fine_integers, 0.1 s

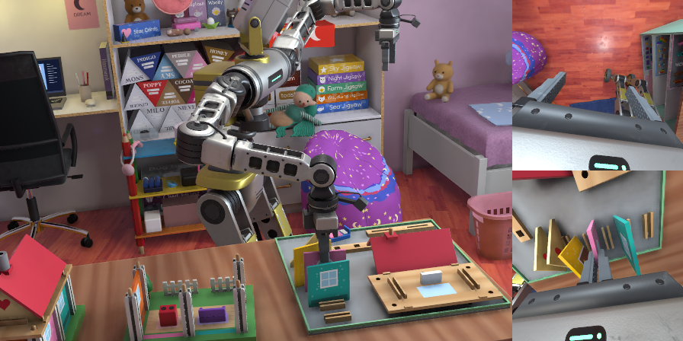R 387 -470 898, 0 0 -100, 42 -91 0, 5. L 363 420 1151, 0 0 -100, 0 -100 0, 110. Base. Camera 751 -1679 1608, -37 86 -36, 93 37 -6
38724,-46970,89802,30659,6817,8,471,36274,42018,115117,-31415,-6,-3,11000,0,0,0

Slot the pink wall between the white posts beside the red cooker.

38724,-46972,90602,30677,6822,9,0,36276,42019,115117,-31416,-6,-3,11000,4,-10,1
